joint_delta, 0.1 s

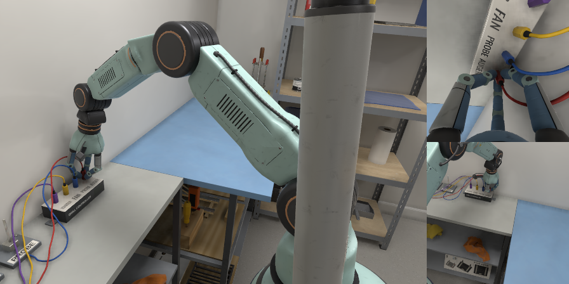R joints 0 40 76 8 45 -16, 627 22 63, 18 9 -98, 96 18 20, 8, tips 0 -11 146, 11 7 146, -10 6 146. Torso joints 258. Base. Camera -89 482 556, 46 -78 -42, -84 -54 7

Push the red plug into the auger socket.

R503497519516473484526t500530479i465479468m535480468 B500500500
